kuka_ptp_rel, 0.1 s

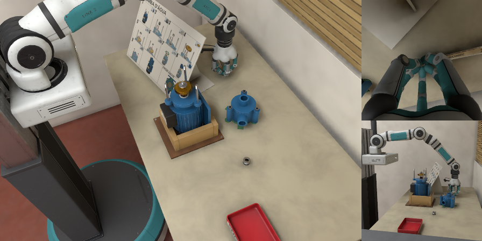R joints -10 73 64 0 43 1, 704 115 18, 0 0 -100, 99 16 0, 8, tips 0 -11 144, 14 -9 145, 8 12 144, -5 9 144, -11 -2 144. Torso joints 750. Base. Camera 230 -786 973, 17 60 -78, 93 -37 -8

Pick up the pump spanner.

GRIP(0.0)
SET_thumb({thumb_x 0.0, thumb_y 1.3, thumb_z -2.1})
SET_index({index_x -1.0, index_y 0.9, index_z -1.0})
SET_middle({middle_x 0.1, middle_y -1.0, middle_z -1.0})
SET_ring({ring_x 1.3, ring_y -1.8, ring_z -2.6})
SET_little({little_x 1.1, little_y 0.8, little_z -1.9})
